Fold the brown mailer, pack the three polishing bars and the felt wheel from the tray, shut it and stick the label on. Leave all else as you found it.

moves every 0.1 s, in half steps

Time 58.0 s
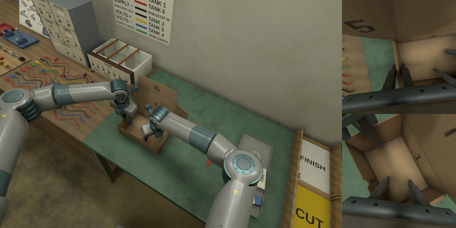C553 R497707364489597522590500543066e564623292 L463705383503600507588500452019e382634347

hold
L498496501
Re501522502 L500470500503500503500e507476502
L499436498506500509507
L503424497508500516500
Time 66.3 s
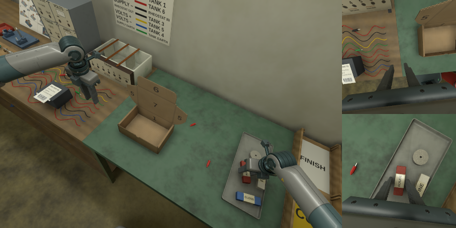C553 R611704321502598520599501486048e617622223 L425666386500600501588500452036e356608336

hold
hold
hold
R499498498502500499460
R499498498502500499460
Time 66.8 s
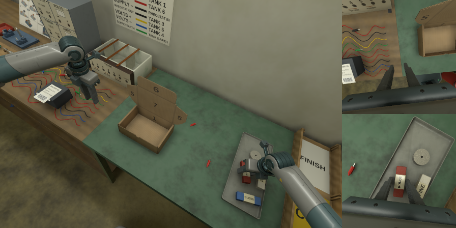C553 R611706321502598521599501486034e617623224 L425666386500600501588500452036e356608336

R497498499500500500466
hold
R499492498
R499464498
R499430498
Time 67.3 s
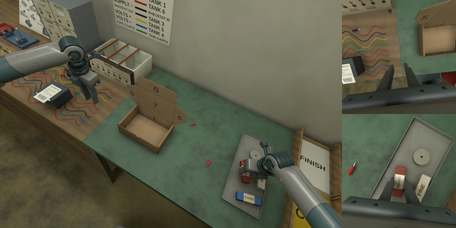C553 R611705321502598520599500486033e617623224 L425666386500600501588500452036e356608336

R497402499
R497396497
R499422496
R499454498
hold
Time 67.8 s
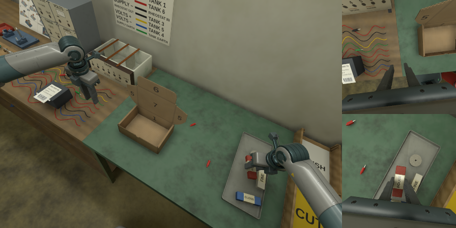C553 R611689321502598521599501486033e617617222 L425666385500600501588500452036e356608336

hold
hold
hold
R454490509502504499500e492488524
R409484521502510499500e485480545
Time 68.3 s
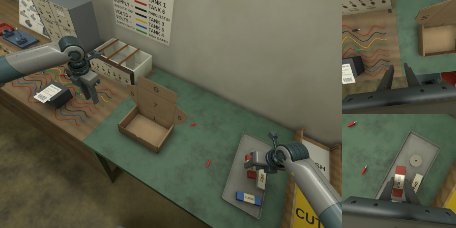C553 R608688322503598521599501485033e616617222 L425666385500600501588500452036e356608336

R371478532500514500500e477470563
R356476533500516500500e471466574
R354474534500516500500
R354476534500516500500
R356474533501514502500
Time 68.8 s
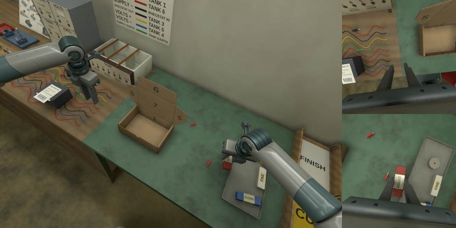C553 R580684329506598520596500474033e611610236 L425666386500600501588500452036e356608336

R356476533501514502500
R356476533501514502500e439464597
R355476536500516500500
R356478540500514500500
R358480543500514500500
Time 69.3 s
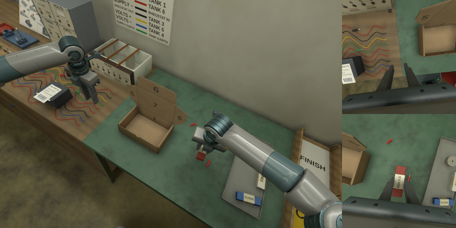C553 R552680337508598520593500464033e600603255 L425666386500600501588500452036e356608336

R361484551501512502500
R363488556501510502500e400484606
R366492564501508502500e394488602
R368494569500508500500
R370496573
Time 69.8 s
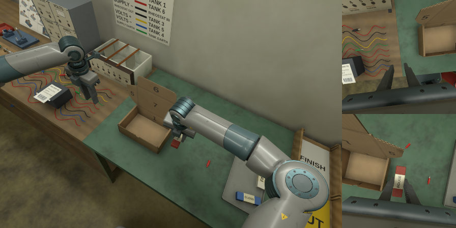C553 R525678350509598518590500457033e580599275 L425666386500600501588500452036e356608336

R372496574501506502500
R372496574503506501500
R372496574503506501500
R372496574503506501500
R372498574503506501500e355516564
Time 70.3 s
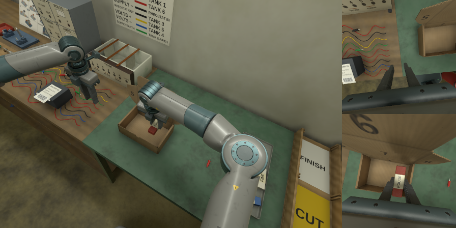C553 R499678365509598517589500454033e555601292 L425666386500600501588500452036e356608336

R374500573502506499500e347524558
R378508572502506499500e349532547
R402542558
R432580540503504501500
R465616520
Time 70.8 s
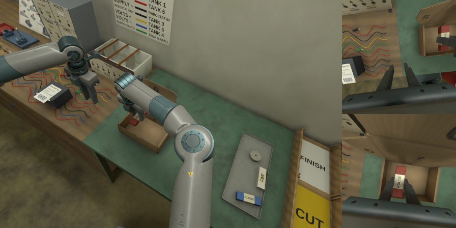C553 R478686378510598517587500450033e528608302 L425666386500600501588500452036e356608336

R486630508
R498618501
R499590498
R501552497
R500524496502500499510
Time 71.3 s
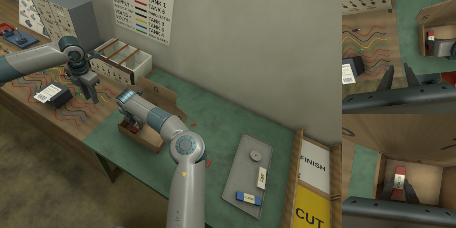C553 R477705379510598518587500450033e526621304 L425666386500600501588500452036e356608336

R500506496502500499507
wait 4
R501498497
hold
R505498496
hold
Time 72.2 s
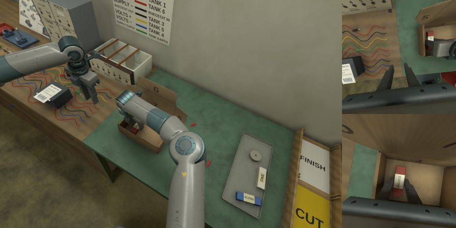C553 R477706379510598518587500450040e526622304 L425666386500600501588500452036e356608336

hold
hold
hold
R501452497
R501406497
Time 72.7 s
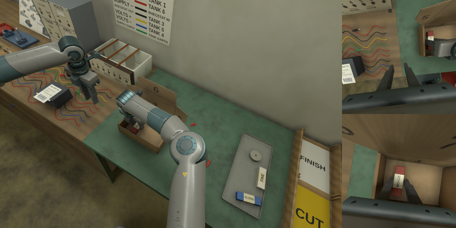C553 R477703379510598518587500450040e526621304 L425666386500600501588500452036e356608336

R503366497
R511358489500502500521
R540382471500508500500
R573414452498516501500
R604452435498524501500e601452467
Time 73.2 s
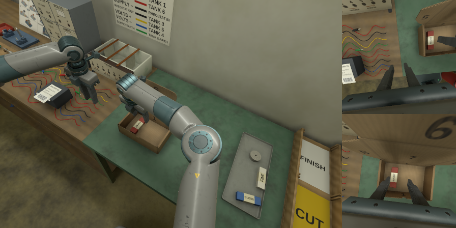C553 R484680375511598518584500446061e532607300 L425666386500600501588500452036e356608336

R620476427498528501500e615462459
R626490422500528500500e617468454
R625496418498528501500e616476450
R627496418498528501500
R627498418498530501500
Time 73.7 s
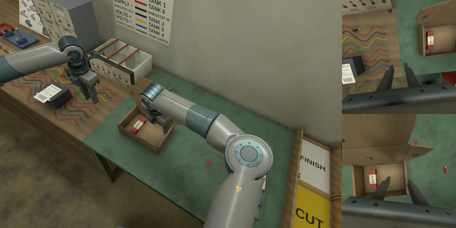C553 R509678360514598516572501431061e557599290 L425666386500600501588500452036e356608336

R629498419498530501500
R629498419497530499500
R627500420497530499500e596492428
R625500418499532498500e591492425
R624502417500532500500e589494420
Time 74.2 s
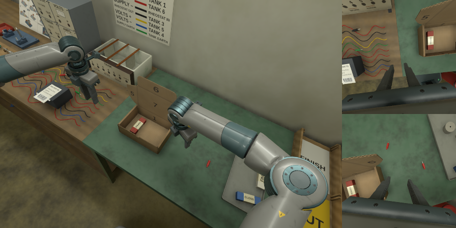C553 R534678344517598512556501417061e578596276 L425666386500600501588500452036e356608336

R623506413498534501500
R622510411498536501500
R622512411497540499500
R619516410497540499500
R618518408499542498500e570516410
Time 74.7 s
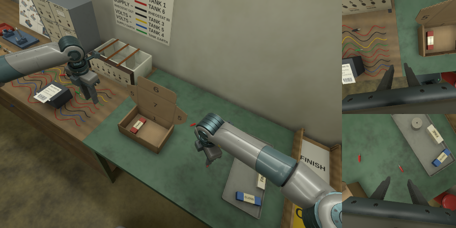C553 R558681327519598507533500405061e595597258 L425666386500600501588500452036e356608336

R617518409500542500500e566516405
R616518407500542500500e561516403
R617518409498542501500
R616520407498542501500
R617520409499542498500
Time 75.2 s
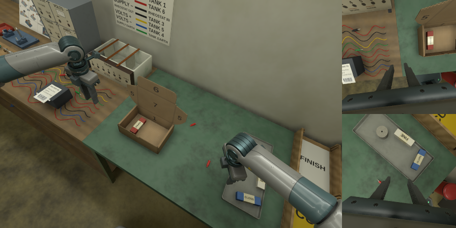C553 R582685309520598501504501400061e608601237 L425666386500600501588500452036e356608336

R617520409499542498500
R615518409499542498500e537532404
R610516414500540500500e530526407
R578512435500530500500e519520434
R543506462
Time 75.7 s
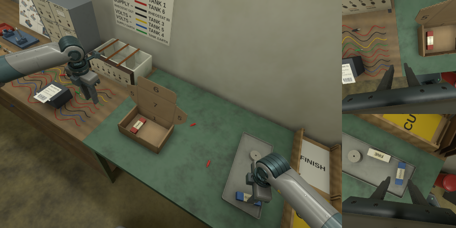C553 R602689293519598496478501402061e616607216 L425666385500600501588500452036e356608336

hold
hold
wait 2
R499498498
hold
R498498501
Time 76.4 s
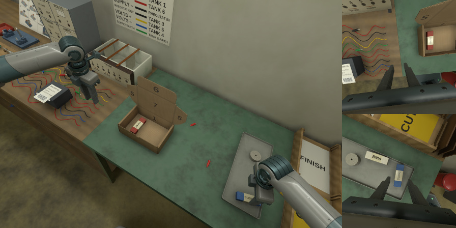C553 R603689292520598496476500403061e616608215 L425666386500600501588500452036e356608336

hold
hold
hold
hold
R508544499499502498487
R517582500
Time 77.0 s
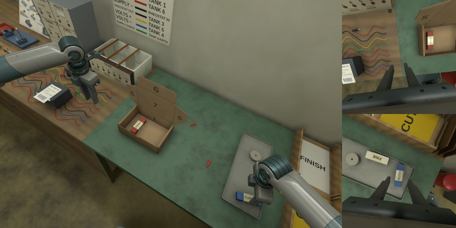C553 R603690292520598496476501403061e616608215 L425666386500600501588500452036e356608336

R521594498
R516572498
R509550496500500500500
R507536495
R503524497
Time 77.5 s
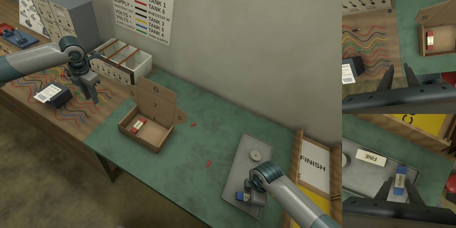C553 R607704292520598495476500403048e617615217 L425666386500600501588500452036e356608336

hold
hold
hold
R499498498500500500460
R499498498500500500460
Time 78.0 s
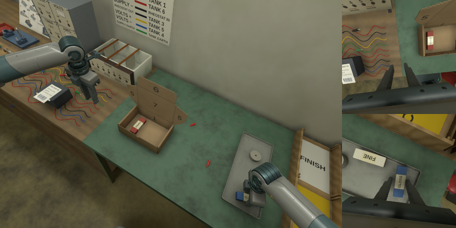C553 R607706292520598495476500403041e617616217 L425666386500600501588500452036e356608336

R499498498500500500460
hold
R499492498e498490505
R499464498
R499430498
R497402499
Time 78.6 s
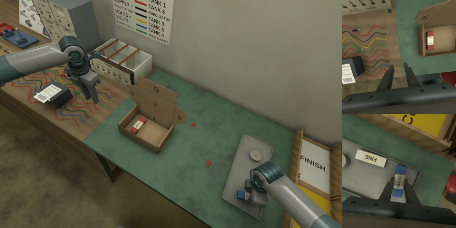C553 R607702292520598495476500403033e617613217 L425666386500600501588500452036e356608336

R497396499
R497422499
R499454498
hold
hold
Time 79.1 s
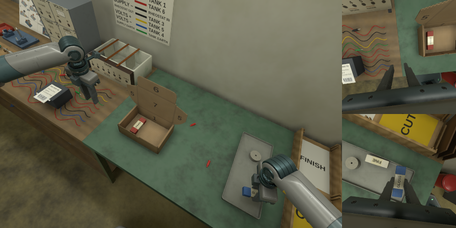C553 R607689292520598495476500403033e617609214 L425666386500600501588500452036e356608336

hold
hold
R463492525500486500500e489484537
R426486553500470500500e480476568
R396480575500458500500e470468593
R384478582500454500500e464468600
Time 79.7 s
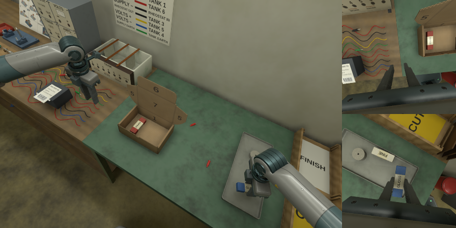C553 R599687298521598497488499401033e614606222 L425666385500600501588500452036e356608336

R382480583501452502500e459468602
R382480581501452502500
R384480582501452502500
R382480583503452501500
R382480583503452501500
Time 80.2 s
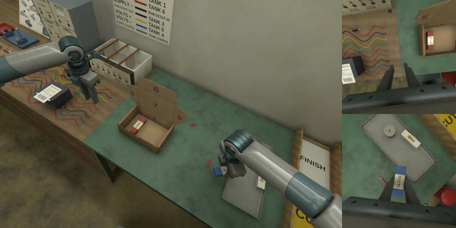C553 R576684315520598504520499402033e606600242 L425666386500600501588500452036e356608336

R382480583502452499500e438482598
R384480582500454500500e431484598
R382478583500454500500e428486595
R382482581501456502500e426492591
R381484579501458502500
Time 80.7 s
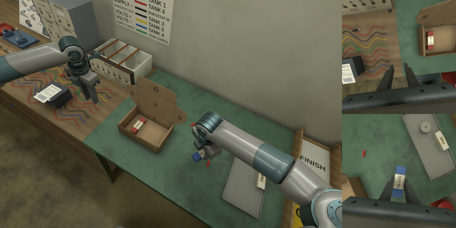C553 R552680333518598510551499414033e593597261 L425666386500600501588500452036e356608336

R382488577503462501500
R380490578503466501500
R379492576502468499500
R378494576502472499500e402510584
R377498575500472500500e398510579
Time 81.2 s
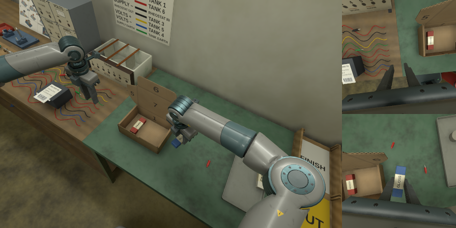C553 R528678349515598514570499428033e575597278 L425666386500600501588500452036e356608336

R378498572501474502500e396514573
R378498572501474502500e392516569
R378498572503474501500
R378500572503474501500
R383510570503476501500
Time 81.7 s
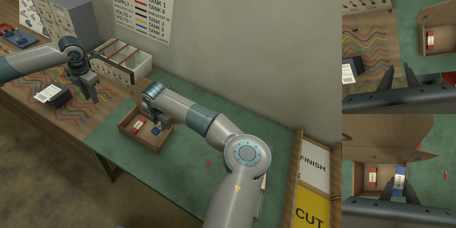C553 R504679364512598516582499442033e554600292 L425666386500600501588500452036e356608336

R409546553503480501500
R439584535502486499500
R470618516
R490630506
R500614500
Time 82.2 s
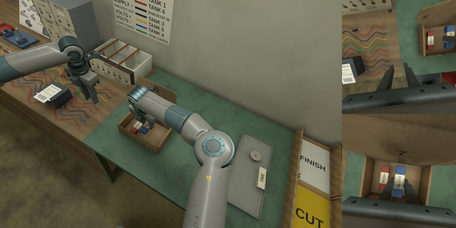C553 R491695372511598517587499450033e541612300 L425666386500600501588500452036e356608336

R501588497
R500552496
R500524496501500502510
R500506496501500502507
hold
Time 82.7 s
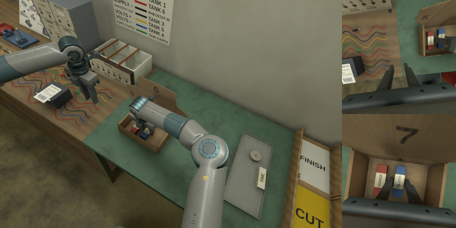C553 R491707372510598518587500450041e542619301 L425666386500600501588500452036e356608336

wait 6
R503498497
hold
hold
hold
R501452497
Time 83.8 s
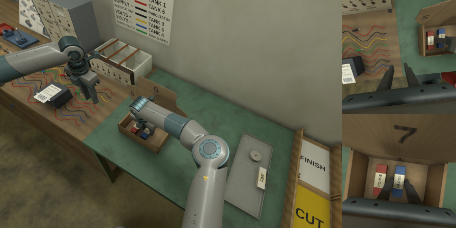C553 R491707372510598518587500450040e542619301 L425666386500600501588500452036e356608336

R501406497
R503366497
R511362489500500500521e502422484
R537382473498498501500
R568414454
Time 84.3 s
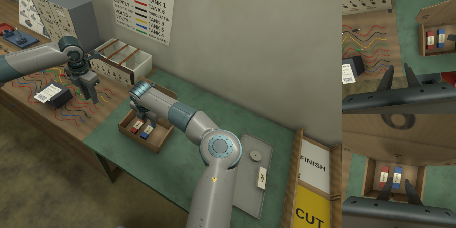C553 R494684370510598518587500450040e544606297 L425666386500600501588500452036e356608336

R598448438496498501500
R615474427494498502500
R624488421494498502500
R625494420494498502500
R625496420494498502500
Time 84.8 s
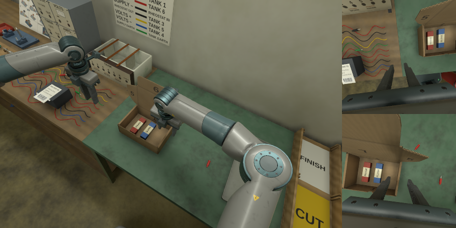C553 R517679356508598516588500452061e567601286 L425666386500600501588500452036e356608336

R625496420493496503500e605500424
R626498422
R627498424493498503500
R628500428493498503500
R631504433
